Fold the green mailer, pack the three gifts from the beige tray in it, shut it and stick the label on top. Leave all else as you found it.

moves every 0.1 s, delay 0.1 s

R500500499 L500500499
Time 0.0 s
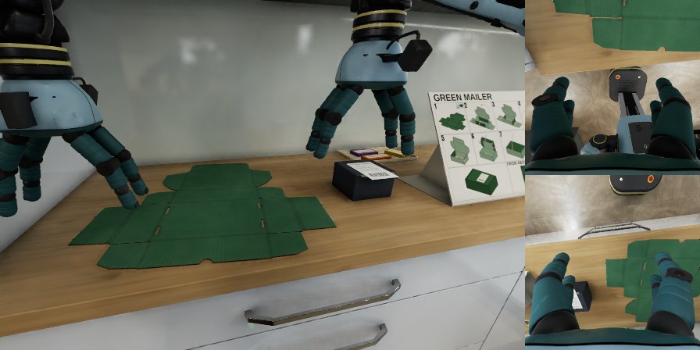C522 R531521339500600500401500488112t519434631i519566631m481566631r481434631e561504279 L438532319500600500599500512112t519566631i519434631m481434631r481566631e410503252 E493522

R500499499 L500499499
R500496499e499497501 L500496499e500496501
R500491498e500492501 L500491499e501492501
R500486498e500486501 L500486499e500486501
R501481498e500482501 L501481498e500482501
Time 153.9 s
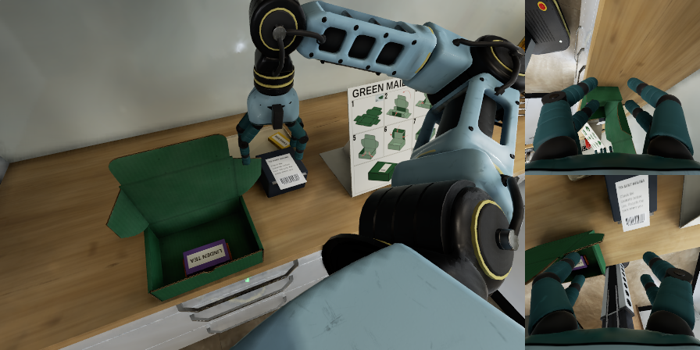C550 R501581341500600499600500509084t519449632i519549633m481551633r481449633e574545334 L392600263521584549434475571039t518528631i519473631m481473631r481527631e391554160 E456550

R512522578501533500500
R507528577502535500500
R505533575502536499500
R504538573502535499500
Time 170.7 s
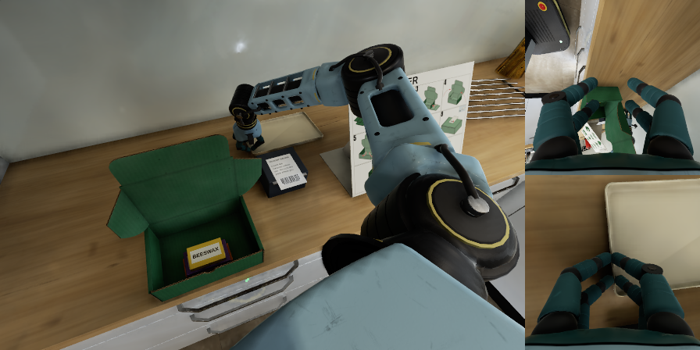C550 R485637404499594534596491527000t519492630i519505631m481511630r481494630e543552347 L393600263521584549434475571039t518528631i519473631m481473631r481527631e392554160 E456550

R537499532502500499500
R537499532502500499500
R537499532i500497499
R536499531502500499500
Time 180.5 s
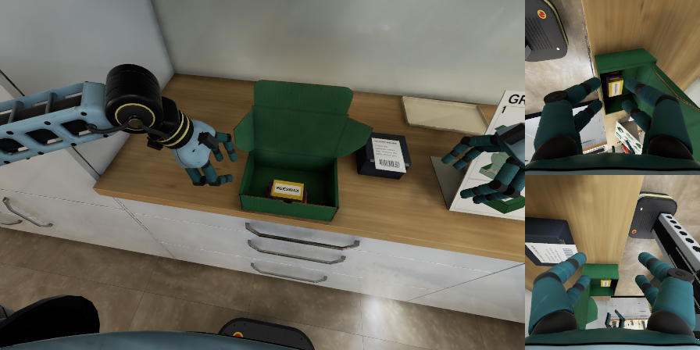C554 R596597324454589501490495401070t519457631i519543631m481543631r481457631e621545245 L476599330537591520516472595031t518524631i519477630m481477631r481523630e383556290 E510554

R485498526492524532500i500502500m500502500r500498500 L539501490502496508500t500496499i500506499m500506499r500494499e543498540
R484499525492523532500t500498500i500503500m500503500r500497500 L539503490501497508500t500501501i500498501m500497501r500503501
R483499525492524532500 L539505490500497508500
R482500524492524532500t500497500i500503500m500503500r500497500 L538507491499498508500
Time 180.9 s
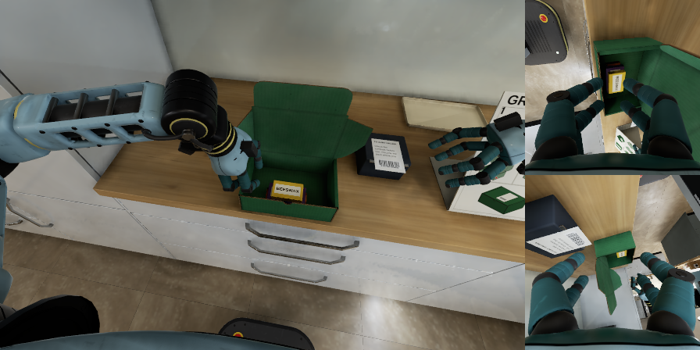C554 R590597333426566509468477408074t519455631i519545631m481545631r481455631e619549252 L490600327526594523515472595026t518522631i519479630m481479631r481520630e397556305 E510554

R481499525492524532500i500502500m500502500r500498500 L537510491498498507500
R480499525492524532500t500497500i500503500m500503500r500497500 L537512492496498506500
R478499525492524532500i500502500m500502500r500498500 L535515493495499506500
R476499525492524532500t500498500i500503500m500503500r500497500 L534517494494499506500
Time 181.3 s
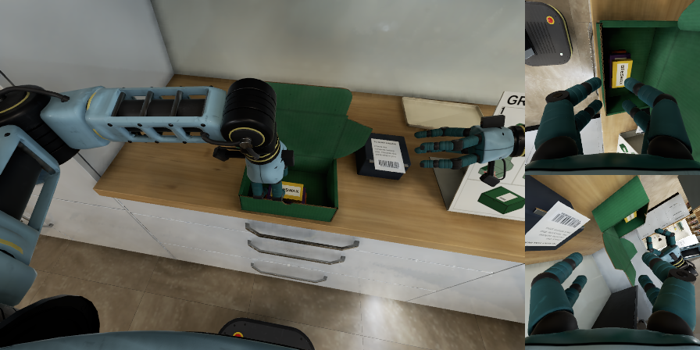C554 R583596343411536527457453423079t519452631i519548631m481548631r481452631e618555254 L503604325517596520515477596029t518523632i519478631m481477631r481523631e415557314 E510554

R470499526492524532500t500498500i500502500m500502500r500498500 L530520494494499505500
R462499527492523531500 L527524495494499504500
R451500524494518524500e496514505 L523527496495499503500
R445500520496512515500 L519527496496500502500e525509501
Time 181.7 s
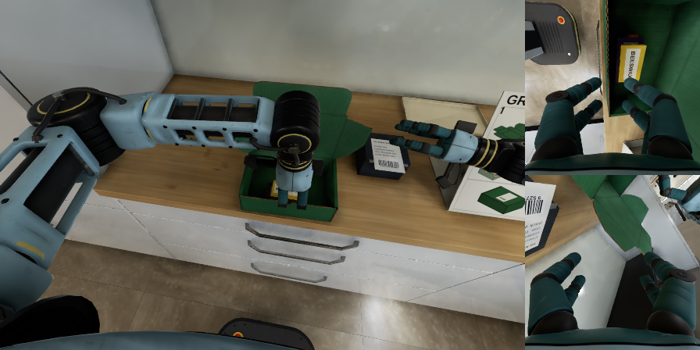C554 R572595353413507550460431440083t519450631i519550631m481550631r481450631e617561254 L514612323510599513515486598029t518523632i519478631m481477631r481523631e430560317 E510554

R457500512 L512520497497500501500e517506500
hold
hold
hold
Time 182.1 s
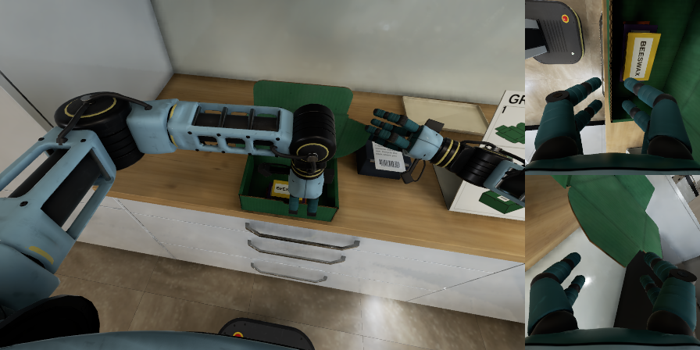C554 R560595358417500556462426445084t519450631i519550631m481550631r481450631e616563257 L518617322508599509515490598029t518523632i519478631m481477631r481523631e437561317 E510554

R498499498
R498499499
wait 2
R497499500 L497499499
L497499498
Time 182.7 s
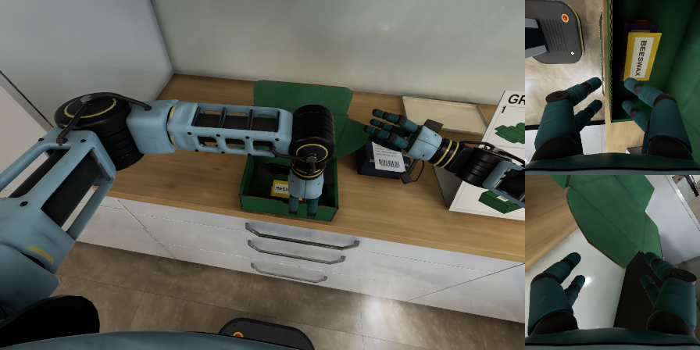C554 R560595358417500556462426444084t519450631i519550631m481550631r481450631e616563257 L518617322509599509515490598029t518523632i519478631m481477631r481523631e437562317 E510554

hold
hold
hold
L498508499t500497500i500502500m500502500r500498500
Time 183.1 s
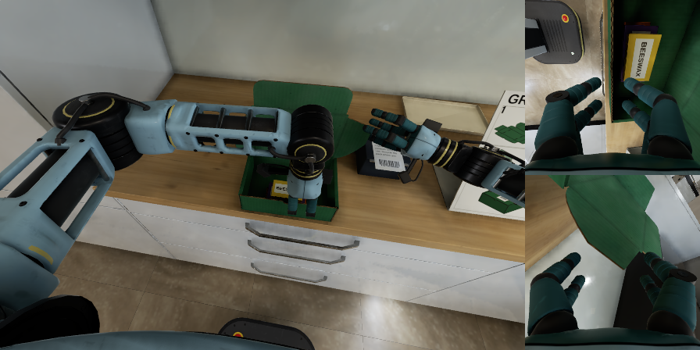C554 R559595358417500556462426444084t519450631i519550631m481550631r481450631e616563257 L518617322509599509515490598029t518523632i519478631m481477631r481523631e436562317 E510554

R497499499 L498517499t500492497i500510497m500510497r500490497
R488499502 L498523499500501500500t500494498i500508498m500508498r500492498
R478499506499501501500 L498523500t500487495i500520493m500520493r500480493
R471499510 L498516499t500498502i500501502m500502502r500498502
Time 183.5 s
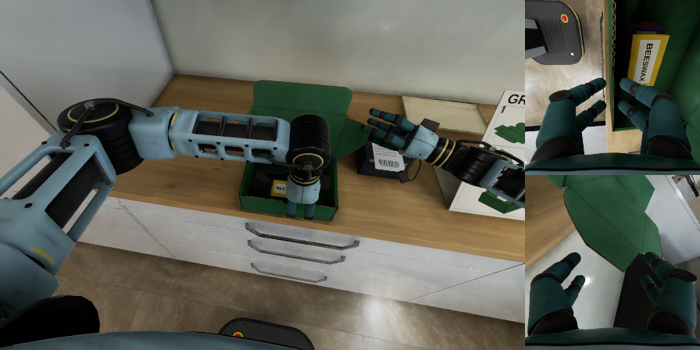C554 R557595358417500556462426444084t519450631i519550631m481550631r481450631e615563258 L517623322508599509516490598015t518517629i519485629m481484629r481516629e436564317 E510554

R469499512500501500500 L499509499t500500502i500499502m500500502r500500502
R469498512502500499500 L499506499t500501503i500492504m500498504r500508504
R470496510505500497500 L499507499t500497501m500501502
R480491508513500491500 L499506499t500495500m500503501r500504501
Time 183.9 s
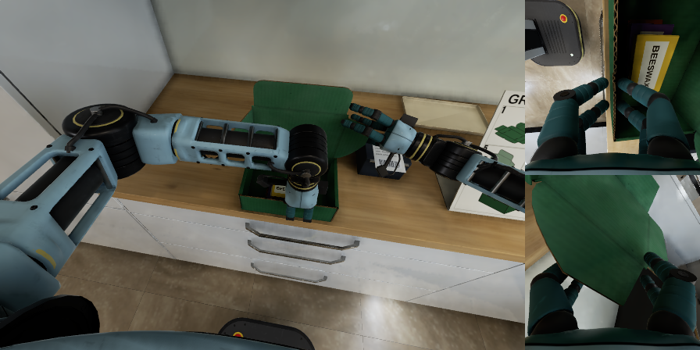C554 R547594363417500556462426444084t519450631i519550631m481550631r481450631e613565262 L517627322508599509516490598011t518514631i519486631m481488631r481514631e436566316 E510554

R490487505522501484500 Lt500495500m500505500r500502500
R498483502529501480500 Lt500495500m500506500
R500482501532500478500 Lt501500500m500506500
R500481499533500478500i500497500 Lt500490494i500518492m500516491r500481492
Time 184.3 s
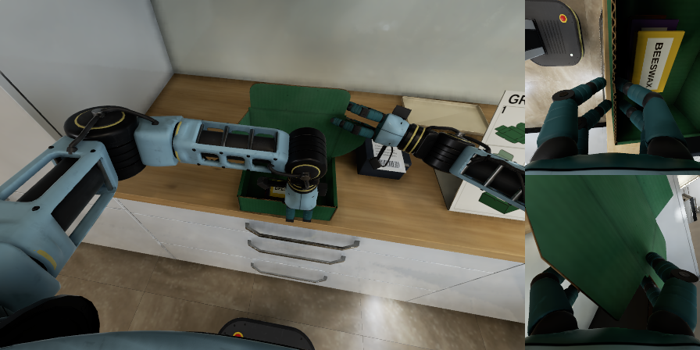C554 R544590365418500557450451428087t519450631i519553631m481547631r481450631e611566264 L517628322508599509516490598008t518508632i519484631m481493631r481517631e436567316 E510554

R499481498533500478500m500504500 Lt500478486i500534480m500530478r500465480
R498482496533500478500i500492501m500506499 Lt500470478i500542467m500538464r500457467
R498483494532500478500i500490502m500508499 Lt500473481i500534474m500537466r500464472
R496484492532500478500i500486503m500510499 Li500533474
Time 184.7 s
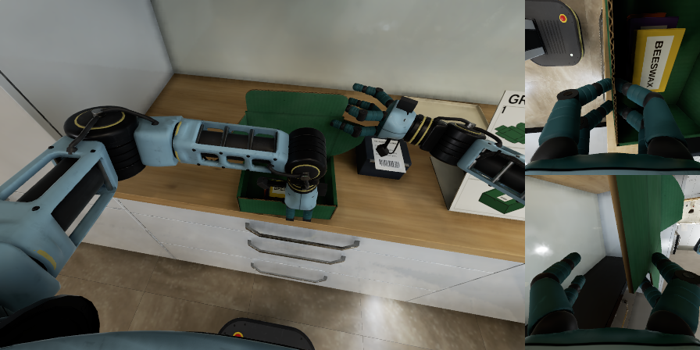C554 R544584364417500556444497417093t519450631i519559629m481543632r481450631e612566262 L517628322509599509517490598000t519506629i519494627m481496630r481509628e436567316 E510554

R495485491533501478500i500483503m500513498e504499493
R493486490533501478500i500480503m500516498 Lm500536467
R492488489533500477500i500476503m500519497
R491491488533500477500i500472503m500522497
